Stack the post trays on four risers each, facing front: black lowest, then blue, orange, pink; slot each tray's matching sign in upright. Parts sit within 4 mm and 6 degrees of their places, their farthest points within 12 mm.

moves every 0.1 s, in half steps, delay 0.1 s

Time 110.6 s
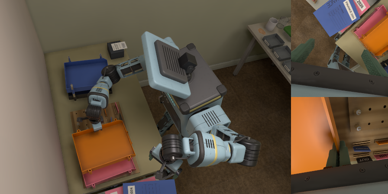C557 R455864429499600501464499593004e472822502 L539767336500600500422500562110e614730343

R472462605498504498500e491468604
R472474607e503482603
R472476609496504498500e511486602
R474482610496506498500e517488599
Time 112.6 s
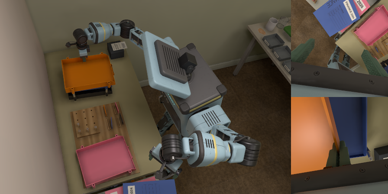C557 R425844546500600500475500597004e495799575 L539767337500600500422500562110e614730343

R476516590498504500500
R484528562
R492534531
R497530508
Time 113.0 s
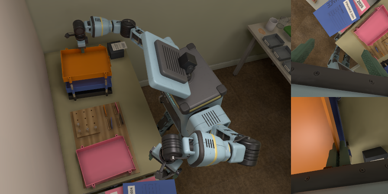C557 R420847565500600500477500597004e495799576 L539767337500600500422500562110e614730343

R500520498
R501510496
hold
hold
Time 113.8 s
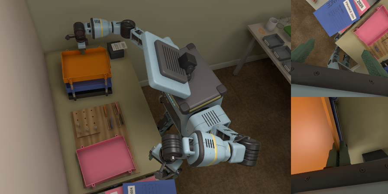C557 R419853567500600500477500597004e496800576 L539767337500600500422500562110e614730343

hold
hold
R501496496
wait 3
R502500498
R502504498
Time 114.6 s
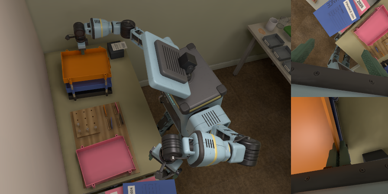C557 R419853566500600500477500597004e495800576 L539767337500600500422500562110e614730343

R502506500
R502506500
R502508498
R502510498
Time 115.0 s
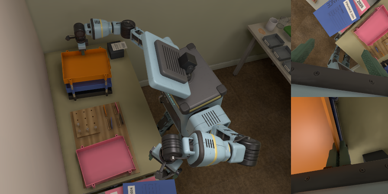C557 R419854567500600500477500597004e496800576 L539767337500600500422500562110e614730343

hold
R498502498
hold
hold
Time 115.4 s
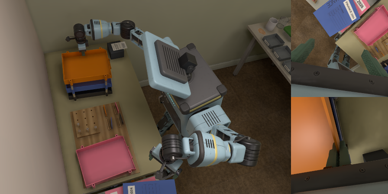C557 R420856567501600500477500597004e495801576 L539767336500600500422500562110e614730343

R498504498
R498510498
R498516498498500504500
R496524498
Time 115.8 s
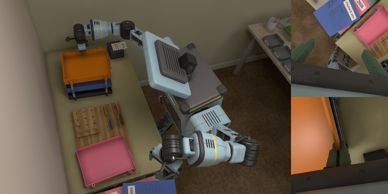C557 R420856567503600500478501598004e495801575 L539767336500600500422500562110e614730343

R496528499
R494530499
R494530501
R494528501
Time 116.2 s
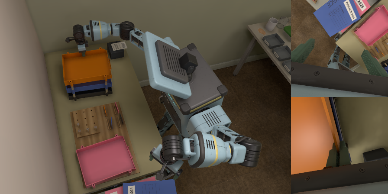C557 R420857566504600502478499598004e494802574 L540767336500600500422500562110e614730343

R494520501
R494514501
R494512501
hold
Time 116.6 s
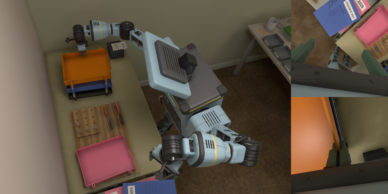C557 R420857566504600502478499598004e494802574 L539767336500600500422500562110e614730343

hold
hold
R496504501
R496496501
R496490499
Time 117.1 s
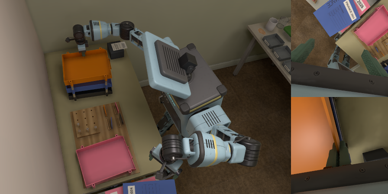C557 R420857566503600502478499597004e494802575 L539767336500600500422500562110e614730343

R496488499
R498490498
R500492498492500501500
hold
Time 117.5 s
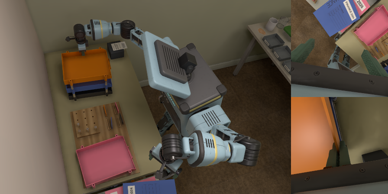C557 R419855567500600502477498597004e496801576 L539767337500600500422500562110e614730343

hold
hold
R502490498494500499500
R502486500494502499500
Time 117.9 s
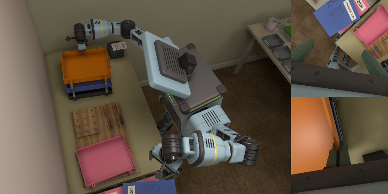C557 R419855567499600500477499597004e496801576 L539767337500600500422500562110e614730343

R502492500
R502504500
R502510498
R500510498
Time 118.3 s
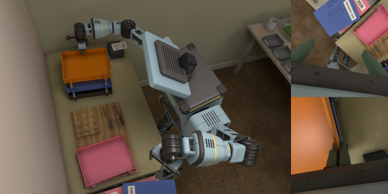C557 R420855567499600500478500598004e496800576 L539767337500600500422500562110e614730343

R500506498
hold
hold
R500506498
R500510498
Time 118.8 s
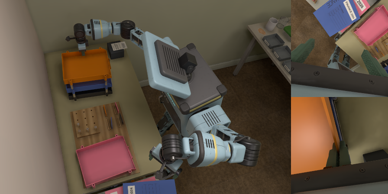C557 R420856567501600500478500598004e495801576 L539767337500600500422500562110e614730343

R498518498
R496524499497500506500
R494526499
R494530501
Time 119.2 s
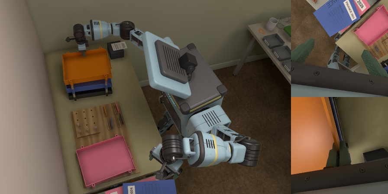C557 R420857567504600500478501598004e494802575 L539767336500600500422500562110e614730343

hold
hold
R494522501
R494514501
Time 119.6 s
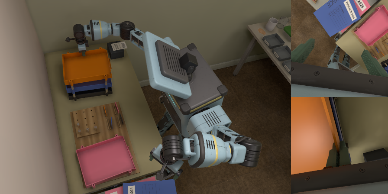C557 R420857567503600500478501598004e494802575 L540767336500600500422500562110e614730343

hold
R494516501501500510528
hold
hold
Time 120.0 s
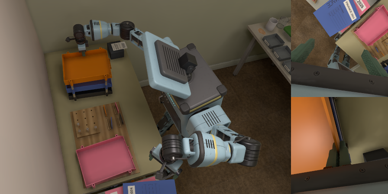C557 R420857567503600501478499598008e494802575 L539767336500600500422500562110e614730343

hold
R500502500
R500488500
R500468500
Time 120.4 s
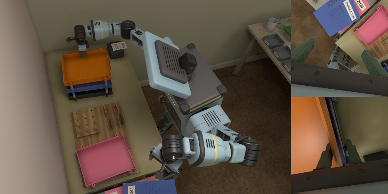C557 R420858567499600501478499598032e496802576 L539767336500600500422500562110e614730343

R500446498
R503440490500500500468
R511456463
R517478434
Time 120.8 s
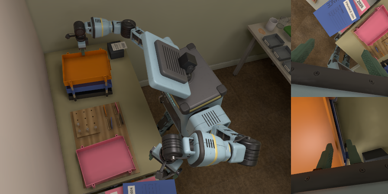C557 R420848566499600500478499598032e496799576 L539767337500600500422500562110e614730343

R522500410
R527512401e495502495
R527520397e489504491
R527522397
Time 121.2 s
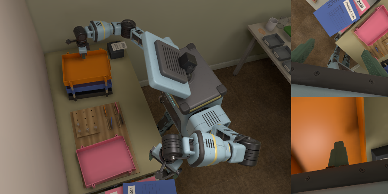C557 R424847548499600501478499598000e495800576 L539767337500600500422500562110e614730343

R527528399
R524532406
R520534426
R512534451
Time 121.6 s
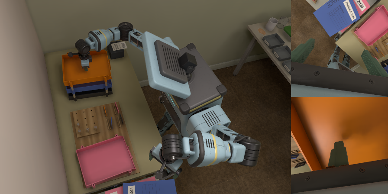C557 R430852526499600500478499598000e491803572 L539767337500600500422500562110e614730343

R505534476
R501532492
R500528500
R502536502
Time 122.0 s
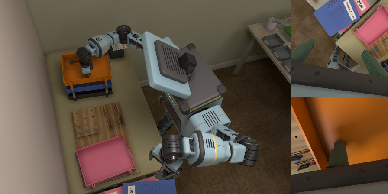C557 R432858520499600500478500598000e490806570 L539767337500600500422500562110e614730343

R502538502
R502536502
R502522502
R502510502
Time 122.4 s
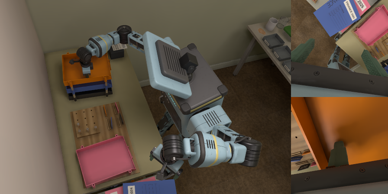C557 R432858520498600500478500598000e490806570 L540767336500600500422500562110e614730343

R500508500
hold
hold
hold
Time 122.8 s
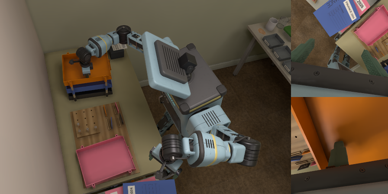C557 R432858520499600500478500598000e490806569 L539767337500600500422500562110e614730343

R500492502
R501476506
R502464529
R507466555
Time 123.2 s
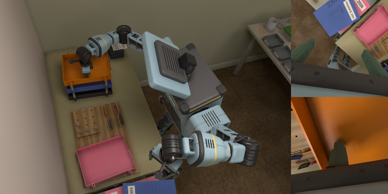C557 R432856520499600500478500598000e490806570 L539767337500600500422500562110e614730343

R512480582
R513494599
R513504604
R513510604
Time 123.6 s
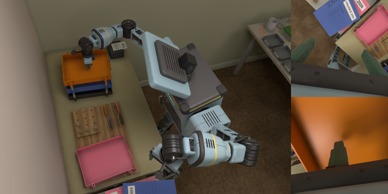C557 R434851536499600500478500598000e498800578 L539767337500600500422500562110e614730343

R513516601
R513520590
R510526564
R505530537
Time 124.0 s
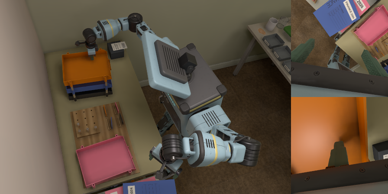C557 R437854557499600500478500598000e508793585 L539767337500600500422500562110e614730343

R502532514
R499530504
R502542500
R502550500
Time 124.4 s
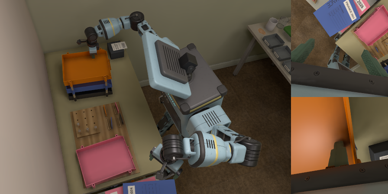C557 R437857562498600500478499598000e510791586 L540767336500600500422500562110e614730343

R502552502
R502550502
R502534502
R502520500
